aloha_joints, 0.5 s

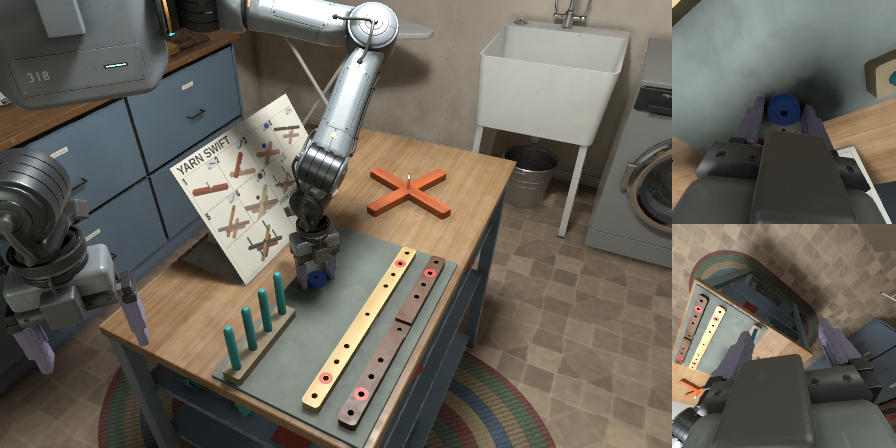R joints 83 -15 6 10 -64 -98 78, 660 -10 330, 0 0 -100, 0 -100 0, 94. L joints 72 64 -116 108 -51 -20 133, 336 355 23, 0 0 -100, 6 -100 0, 54. Torso joints 786. Base. Camera 1119 132 789, -75 26 -61, 35 94 -3
[1.261, 1.115, -2.026, 1.891, -0.899, -0.342, 2.318, 0.58, 1.449, -0.268, 0.100, 0.183, -1.116, -1.717, 1.367, 1.00, 0.786, 0.000, 0.000, 0.000]

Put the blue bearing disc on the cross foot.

[1.281, 1.134, -2.015, 1.920, -0.932, -0.340, 2.331, 0.35, 1.449, -0.269, 0.099, 0.183, -1.114, -1.716, 1.365, 1.00, 0.786, 0.000, 0.000, 0.000]
